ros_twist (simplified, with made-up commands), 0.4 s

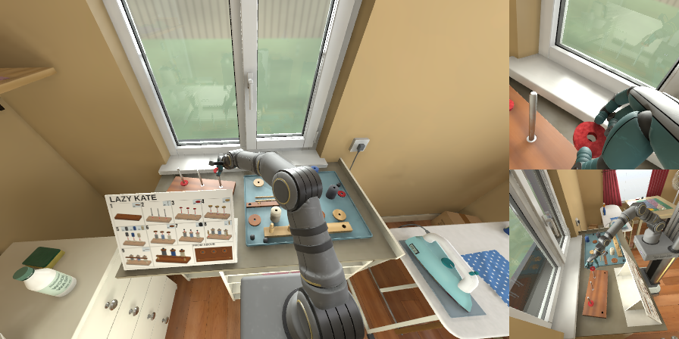R 614 297 149, -1 46 -89, 100 8 4, 21, tips 13 15 91, 14 62 92, 5 37 57. Base. Camera 22 154 716, 72 -5 -69, -6 -100 0

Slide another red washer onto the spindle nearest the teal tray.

twist: {linear: {x: 0.001, y: 0.000, z: -0.009}, angular: {x: 0.00, y: 0.00, z: 0.00}}
gripper: {position: 0.018}
thumb: {thumb_x: 0.000, thumb_y: 0.000, thumb_z: 0.000}
index: {index_x: 0.000, index_y: 0.000, index_z: 0.000}
middle: {middle_x: 0.000, middle_y: 0.000, middle_z: 0.000}
cmd_vel: {linear: {x: 0.000, y: 0.000}, angular: {z: 0.000}}
